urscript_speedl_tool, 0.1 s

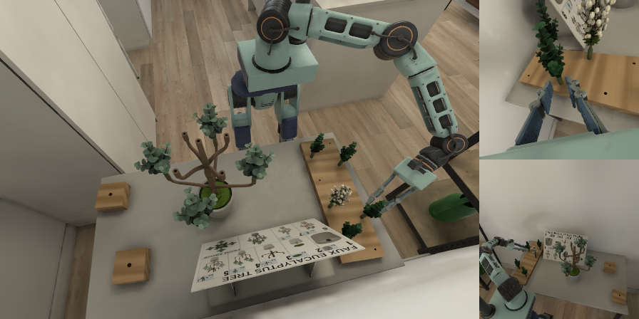R 450 756 259, -62 61 -49, -62 0 79, 31. Base. Camera 843, -3 86 51, 100 3 0

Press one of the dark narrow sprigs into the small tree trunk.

speedl(in_tool([-0.003, 0.000, 0.109, 0.00, 0.00, 0.00]), a=5)
rq_move(198)
set_base([0.000, 0.000, 0.00])
